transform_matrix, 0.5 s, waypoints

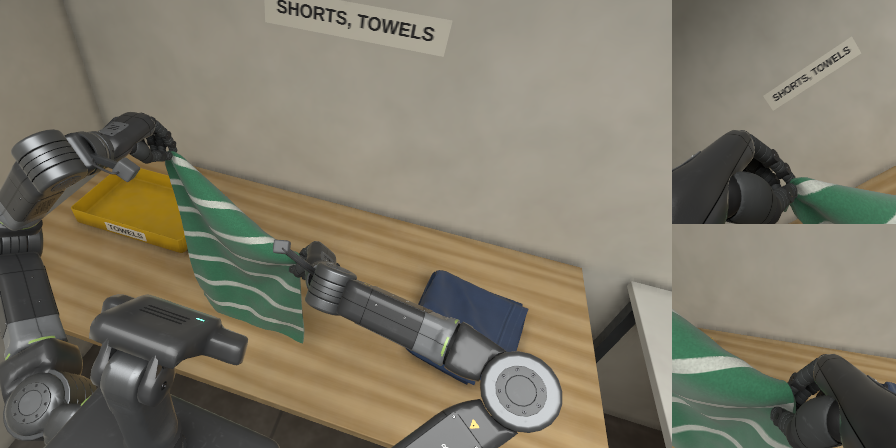R 441 -4 311, 9 56 -82, 100 -3 8, 0, tips 19 47 122, 21 58 126, 5 53 124, -13 52 122, -27 53 109. L 433 259 526, 56 -7 -82, -83 -7 -56, 0, tips 19 -47 122, 21 -60 127, 4 -49 122, -13 -50 122, -28 -51 109. Base. Camera -97 -243 1010, 70 21 -69, 35 -93 8
right matrix: -0.019 0.996 0.088 0.441 0.827 -0.033 0.562 -0.004 0.562 0.083 -0.823 0.311; gripper: 0.000; thumb: 0.019 0.047 0.122; index: 0.021 0.058 0.126; middle: 0.005 0.053 0.124; ring: -0.013 0.052 0.122; little: -0.027 0.053 0.109
left matrix: 0.019 -0.827 0.561 0.433 -0.995 -0.070 -0.070 0.259 0.097 -0.557 -0.825 0.526; gripper: 0.000; thumb: 0.019 -0.047 0.122; index: 0.021 -0.060 0.127; middle: 0.004 -0.049 0.122; ring: -0.013 -0.050 0.122; little: -0.028 -0.051 0.109
base: 0.000 0.000 0.000

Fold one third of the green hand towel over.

right matrix: -0.025 0.996 0.081 0.441 0.824 -0.025 0.566 -0.004 0.566 0.081 -0.820 0.293; thumb: 0.020 0.076 0.103; index: 0.020 0.036 0.115; middle: 0.004 0.047 0.120
left matrix: 0.016 -0.827 0.562 0.433 -0.996 -0.064 -0.066 0.259 0.091 -0.559 -0.824 0.510; thumb: 0.021 -0.077 0.103; index: 0.019 -0.033 0.114; middle: 0.005 -0.046 0.120; ring: -0.013 -0.051 0.122; little: -0.027 -0.051 0.109
